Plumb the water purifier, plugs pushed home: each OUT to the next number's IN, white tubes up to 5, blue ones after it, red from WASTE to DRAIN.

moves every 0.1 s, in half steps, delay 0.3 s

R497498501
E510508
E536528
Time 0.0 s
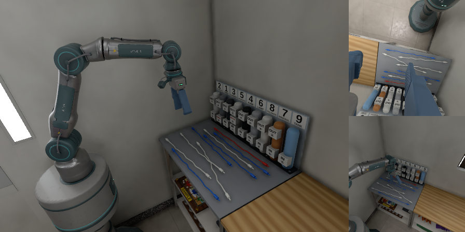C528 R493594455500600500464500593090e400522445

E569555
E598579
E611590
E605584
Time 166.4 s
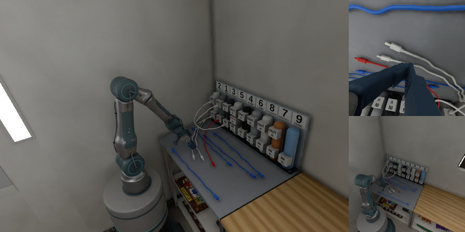C528 R509698513546588509481500598000e433568472

R489426508504532511500
R483436512508542515500
R479456513511552516500
R481478515515558515500
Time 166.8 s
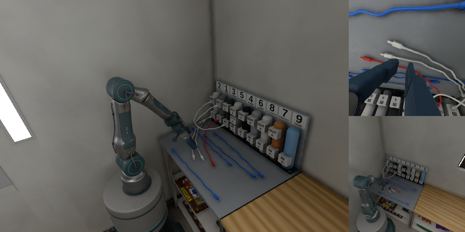C528 R509691513545589506489499599021e428567469

R480488515517560516500
R480494516520560513500
R478496516522560510500
R479498516521560509500
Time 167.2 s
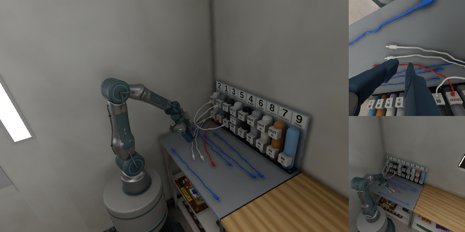C528 R505682516536593499525491596021e424566467

R480498517522558506500
R481500518523558504500
R480500517523558501500
R479502520523554499500
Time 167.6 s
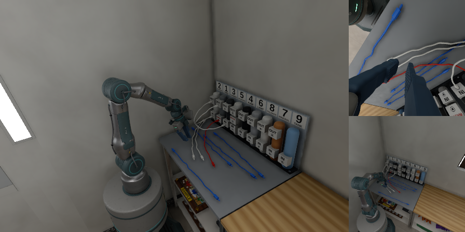C528 R501681519527596500565482574021e425566468

R480504521520546497500
R482504518514534497500
R485504514509520499500
R490500508504508499500
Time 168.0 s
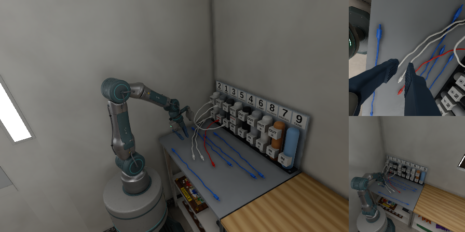C528 R497682524527596504589474538021e424566467

R496498501
R498498498500500500500
hold
hold
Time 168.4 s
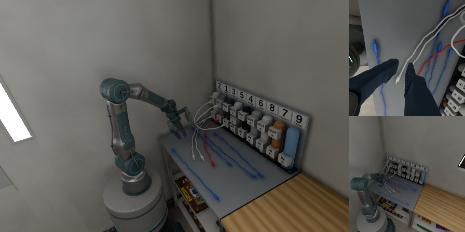C528 R494683527529595507593470520021e423566467

B500499500
B502491500
B504477500
B507462500
B509451500
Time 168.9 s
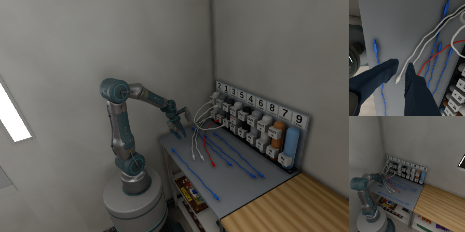C528 R494683527529595506593470520021e423566467

B511446500
B510447500
B508455500
B506469500
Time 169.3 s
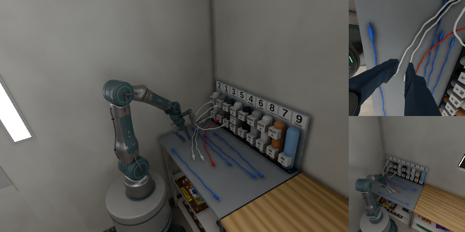C528 R503683515529595506593470520021e431566455

B503486500
hold
hold
hold
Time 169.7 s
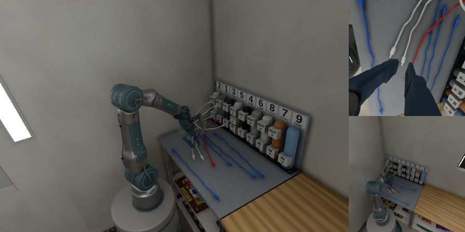C528 R514683499529595507593470520021e443566440

hold
hold
hold
R498508498
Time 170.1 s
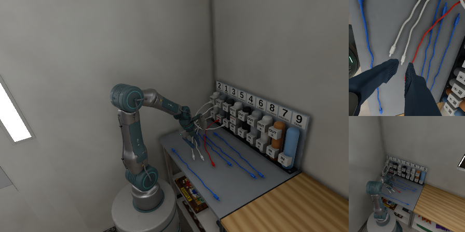C528 R514683499529595506593470520021e443566439

R498518498
R500534498
R501542496
R501538496
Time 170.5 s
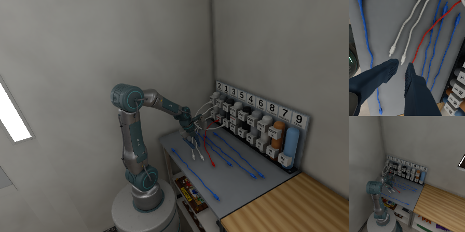C528 R514684499529595506593470520021e443566440

R498524498
R497510497
R498502498
hold
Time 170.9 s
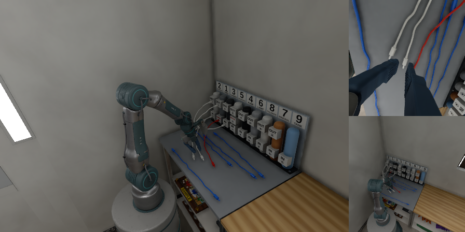C528 R515692499529595506593470520021e448567444

hold
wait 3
R505510503
R514524509
R525538518500500498500
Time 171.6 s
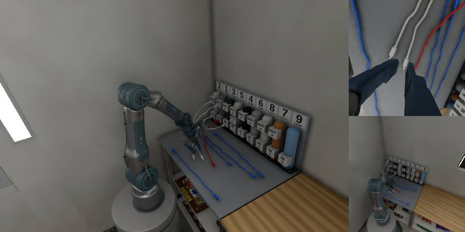C528 R515693499529595506593470520021e448567445

R526546520
R519544514
R509538506
R502528500
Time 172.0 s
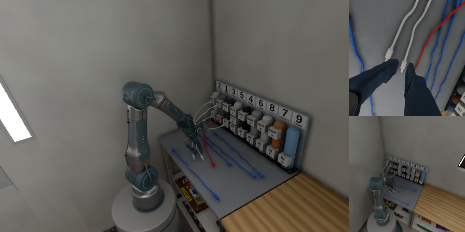C528 R518698501529595506593470520021e453569450

R500520498
R500508498
R498502498
hold
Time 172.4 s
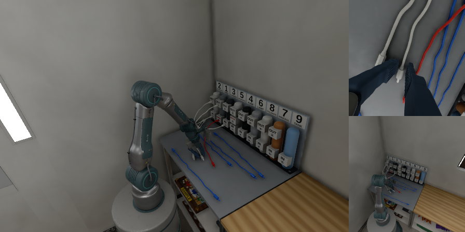C528 R521707503530595506593470520021e460571457

R500502498500500500496
hold
hold
hold
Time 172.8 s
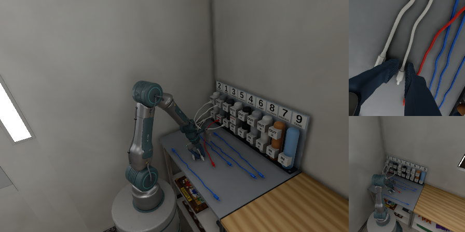C528 R521708503530595507593470520020e461572458

R498500498
R498502498
R498504498
R500504498
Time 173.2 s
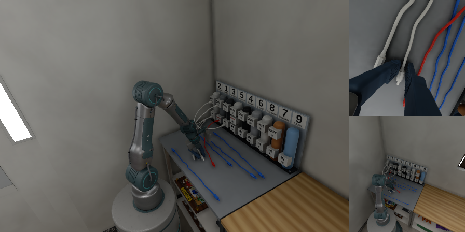C528 R521708503529595507593470520016e461572458

R500504498498500500494
hold
R500504498500500500494
hold
hold
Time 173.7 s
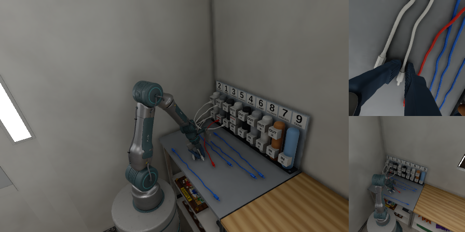C528 R521708503530595506593470520016e462572458

hold
hold
hold
R500496498
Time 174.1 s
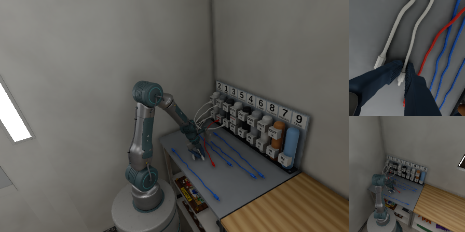C528 R521708503530595507593470520012e462572458

R501484496
R503464484500498500500
R505448466500496498500
R513440435500494498500
R521438404500492500500
R525440383500490502500
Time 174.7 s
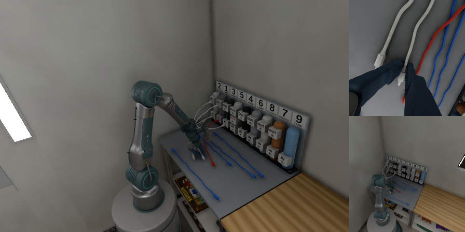C528 R521705502529595506593470521012e460571456

R527440375500490500500
R530436375498488499500
R531428380496484499500
R536414392494480498500
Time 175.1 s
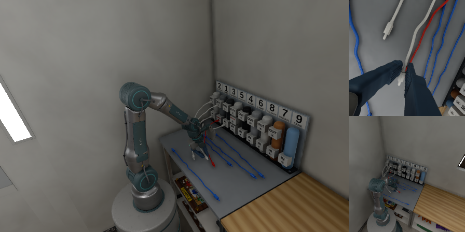C528 R525693485529595509592470526012e449567441

R540404404493476497500
R544396412491472496500
R543392414491470496500
R543388417491470495500
